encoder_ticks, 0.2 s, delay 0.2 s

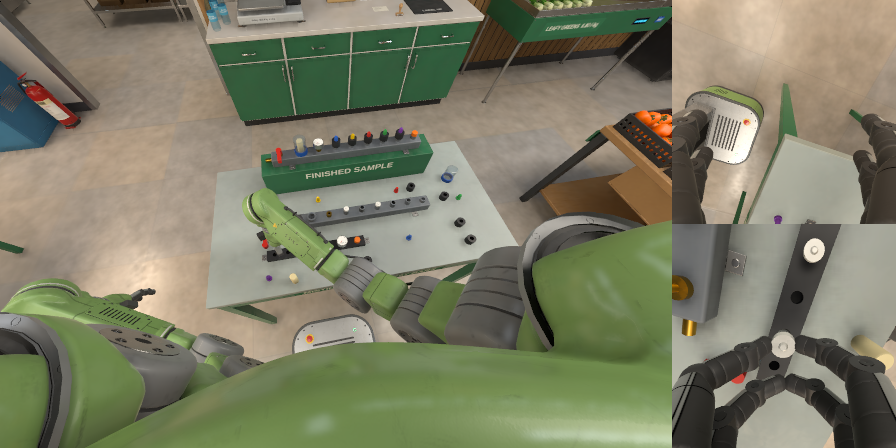R joints -42 12 25 67 132 131 -25, 430 119 911, 0 0 -100, -95 -32 0, 16, tips 18 -16 146, 18 16 146, -18 7 143, -18 -6 143. L joints 61 -28 61 81 118 151 -103, 248 492 968, 0 0 -100, 94 33 0, 126, tips 18 74 147, 18 -74 147, -18 -74 147, -18 74 147. Torso joints 814. Base. Head -10 62. Camera 96 -8 1642, 46 -9 -88, -18 -98 0
1569,2182,2334,2815,3551,3541,1768,16,18,-16,146,18,16,146,-18,7,143,-18,-6,143,2737,1731,2738,2971,3389,3762,873,126,18,74,147,18,-74,147,-18,-74,147,-18,74,147,814,0,0,2048,1931,2752

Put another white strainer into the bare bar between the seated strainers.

1695,2071,2474,2842,3476,3645,1389,1,18,-8,143,18,4,142,-18,5,142,-18,-4,142,2737,1731,2737,2971,3389,3762,873,126,18,74,147,18,-74,147,-18,-74,147,-18,74,147,814,0,0,2048,1930,2751
